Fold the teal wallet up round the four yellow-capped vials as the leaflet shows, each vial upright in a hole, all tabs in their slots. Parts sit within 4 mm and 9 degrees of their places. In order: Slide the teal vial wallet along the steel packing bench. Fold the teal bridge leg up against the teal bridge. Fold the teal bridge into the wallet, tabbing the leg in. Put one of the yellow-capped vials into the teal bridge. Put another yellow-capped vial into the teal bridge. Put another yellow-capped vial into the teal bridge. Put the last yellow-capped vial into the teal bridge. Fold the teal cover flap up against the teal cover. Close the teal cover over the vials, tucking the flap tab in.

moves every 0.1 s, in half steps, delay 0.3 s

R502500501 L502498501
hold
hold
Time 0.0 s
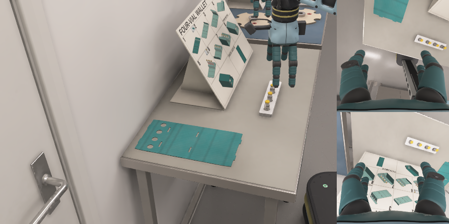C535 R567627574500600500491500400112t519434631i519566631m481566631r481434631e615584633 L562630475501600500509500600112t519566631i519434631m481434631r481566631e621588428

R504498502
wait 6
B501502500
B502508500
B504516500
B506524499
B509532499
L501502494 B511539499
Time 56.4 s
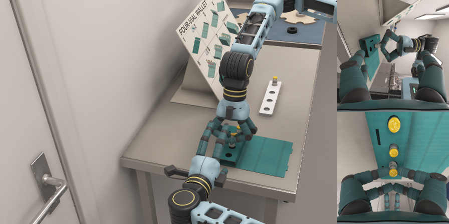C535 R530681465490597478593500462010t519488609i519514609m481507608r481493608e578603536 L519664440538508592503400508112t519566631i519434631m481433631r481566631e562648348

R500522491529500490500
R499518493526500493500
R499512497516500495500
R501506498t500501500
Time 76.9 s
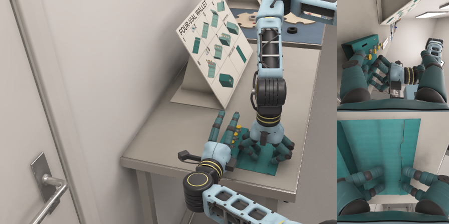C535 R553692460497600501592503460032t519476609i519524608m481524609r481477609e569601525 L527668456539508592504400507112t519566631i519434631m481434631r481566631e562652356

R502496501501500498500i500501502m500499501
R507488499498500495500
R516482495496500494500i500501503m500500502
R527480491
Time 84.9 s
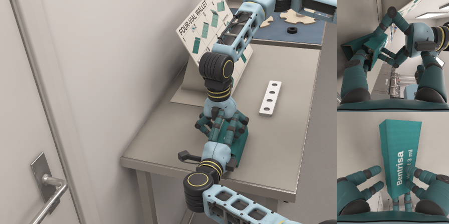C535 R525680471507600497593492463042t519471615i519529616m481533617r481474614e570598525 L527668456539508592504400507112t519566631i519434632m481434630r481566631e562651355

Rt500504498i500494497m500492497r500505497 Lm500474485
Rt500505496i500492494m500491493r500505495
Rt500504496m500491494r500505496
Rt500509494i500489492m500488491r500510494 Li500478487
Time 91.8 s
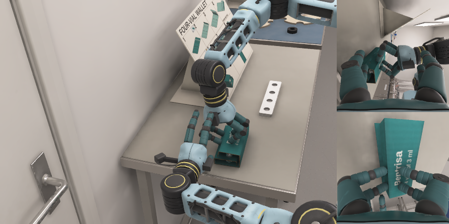C535 R529683470521597493593478469019t519483609i519518609m481517609r481483610e569602524 L512667457532508595503400508112t519566631i519434631m481434631r481566631e557647364

L510500498
L509498495
hold
R502500501m500499500 L504498497
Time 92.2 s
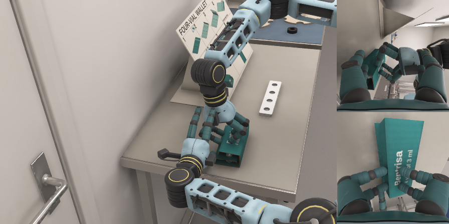C535 R529682470521597493593478469018t519483609i519517609m481518609r481483610e569602524 L513668461531509595503400508112t519566631i519434631m481434631r481566631e558648365

hold
hold
hold
hold
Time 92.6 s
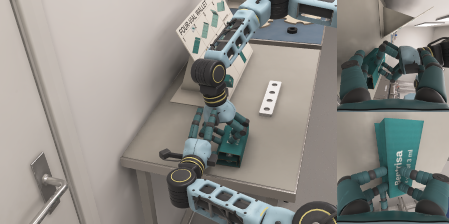C535 R528682470521597493593478469018t519483609i519517609m481518609r481483610e569602524 L514668461531509595503400508112t519566631i519434631m481434631r481566631e558648364

L503498499
L504498497
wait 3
R503502499499500497500
R501504498
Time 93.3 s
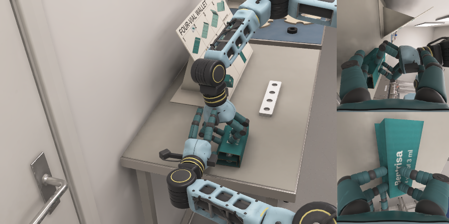C535 R528682470521597493593478469018t519483609i519517609m481517609r481483610e569602524 L514667460531509595503400508112t519566631i519434631m481434631r481566631e558648364

R501504498498498495500
R501504498498498495500
L503498499
L505498498
hold
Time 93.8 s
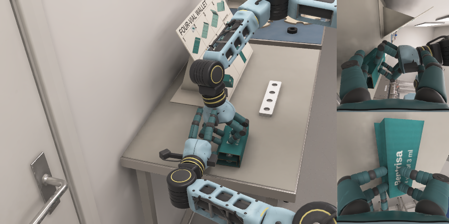C535 R529683470523597492592475470018t519483609i519517609m481517609r481483610e568603523 L514667460531509595503400508112t519566631i519434631m481434631r481566631e558648364

L506498496
Ri500500501 L505498498
L505500498
L505500498
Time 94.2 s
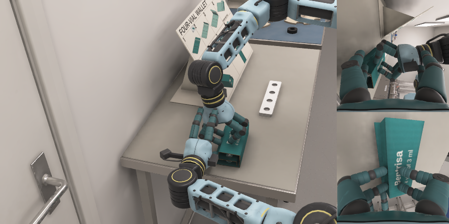C535 R529683470525597492592474471018t519483609i519517609m481517609r481483610e568603523 L515667460531509595503400508112t519566631i519434631m481434631r481566631e558649363

hold
hold
hold
hold
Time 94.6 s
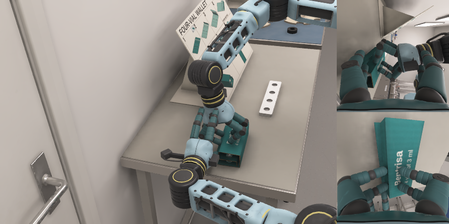C535 R529683470525597492592474471018t519483609i519517609m481517609r481483610e568603523 L515667460531509595503400508112t519566631i519434631m481434631r481566631e559649363

L505498498
Rm500500501
L508498497
hold
Ri500500501
L505500498
hold
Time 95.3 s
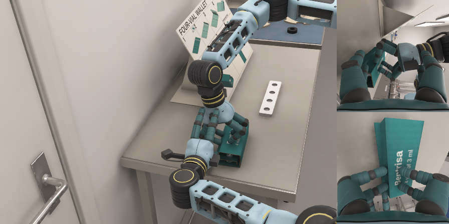C535 R529683470525597492592474471018t519483609i519517609m481517609r481483610e568603523 L515667460531509595504400508112t519566631i519434631m481434631r481566631e559649362

hold
L507498499
R502504501
L507498499
R500504500m500499500e496500494 L507498499
Re496500494 L507498499
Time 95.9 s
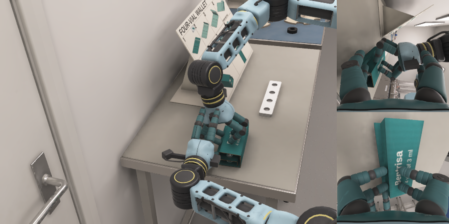C535 R529683470525597492592474471019t519483609i519517609m481518609r481483610e568603523 L516667460531509595504400508112t519566631i519434631m481434631r481566631e559649362

L507498499
Lm500500501
R502502501 Lm500501501
Ri500499500
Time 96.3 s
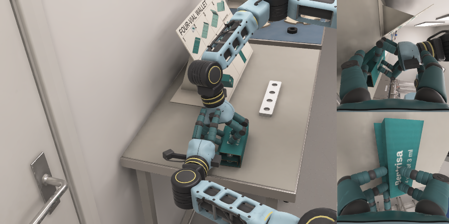C535 R528683470525597492592474471019t519483609i519518609m481518609r481483610e568603523 L516667460531509595504400508112t519566631i519434631m481434631r481566631e559650361

hold
L504500500m500502501
hold
L496496494m500503501
L483488485
R501488503i500498500 L470476461498498499500
R501466503 L466466430498496499500m500500499
R503434508501500507500t500490502i500509502m500510502r500491502e515464514 L466462410500494500500m500499499e498476445
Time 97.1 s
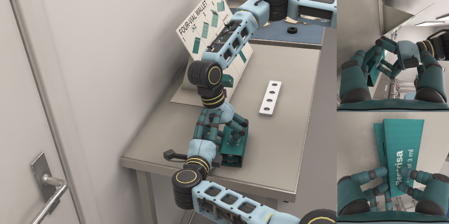C535 R528683470525597492592474471019t519483609i519518609m481517609r481483610e568603523 L517667459531509595503400508112t519566631i519434631m481433631r481566631e560650361

R510404516506498519500t500487505i500514505m500513505r500487505e531442531 L473460406
R514392525510496529500t500489504r500489504e543432539 L479466421502496501500
R516396530511496532500e550436543 L487474440
R514412529510496529500i500503501 L494484463e504498488
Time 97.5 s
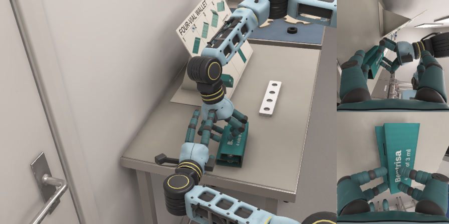C535 R528679470524597492592475471021t519481610i519518610m481518610r481481610e569601524 L511663450529510595503400509112t519566631i519434631m481435631r481566631e559647356

R510432525506496523500 L496492480e503502499
R507454517505496516500
hold
hold
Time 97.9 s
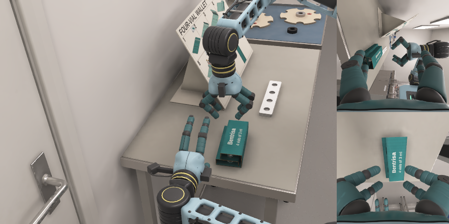C535 R530662475507600498596493471044t519470614i519530614m481529614r481471614e577590531 L508658439527509596503400508112t519566631i519434631m481434631r481566631e559644349

hold
R503498499
hold
hold
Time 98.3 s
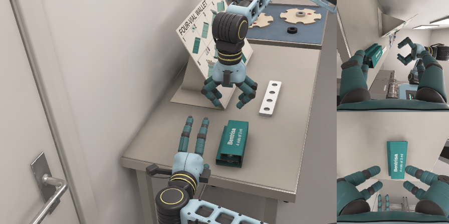C535 R530656477499600500596501473044t519470614i519530614m481530614r481470614e581587534 L507658438527509596503400508112t519566631i519434631m481434631r481566631e560645349

hold
hold
R504498500
hold
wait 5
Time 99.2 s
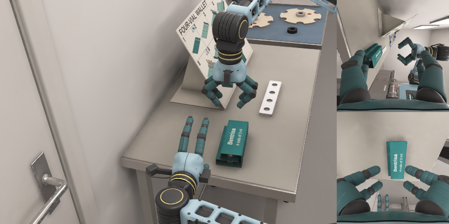C535 R531656477500600500596500473044t519470614i519530614m481530614r481470614e581587534 L507658438527509596503400508112t519566631i519434631m481434631r481566631e560645349

hold
hold
hold
hold
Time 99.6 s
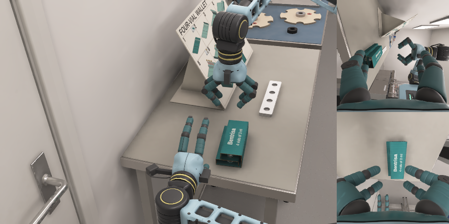C535 R531656477500600500596500473044t519470614i519530614m481530614r481470614e581587534 L507658438527509596503400508112t519566631i519434631m481434631r481566631e560645349

hold
hold
hold
hold
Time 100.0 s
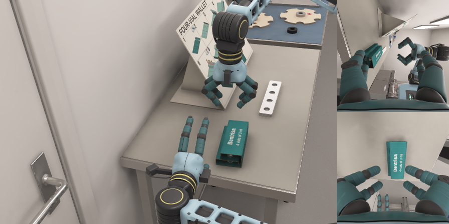C535 R531656477500600500596500473044t519470614i519530614m481530614r481470614e581587534 L507658438527509596503400508112t519566631i519434631m481434631r481566631e560645349

done
